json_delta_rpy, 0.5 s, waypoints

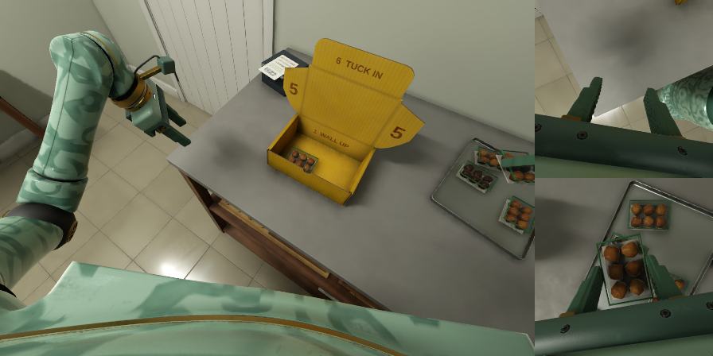R 492 -510 128, 47 0 -88, 0 -100 0, 56. L 480 262 126, 18 -33 -93, -88 -47 -1, 55. Base. Head 8 61. Camera 156 9 534, 48 7 -87, 14 -99 0

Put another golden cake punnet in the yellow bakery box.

{"right": {"position": {"x": -42.7, "y": 191.4, "z": 3.6}, "rotation": {"roll": 0.0, "pitch": 0.1, "yaw": 32.2}, "grip": 0.50}, "left": {"position": {"x": 0.1, "y": 0.1, "z": 0.1}}, "base": {"forward": 0.0, "left": 0.1, "turn_left": 0.0}}
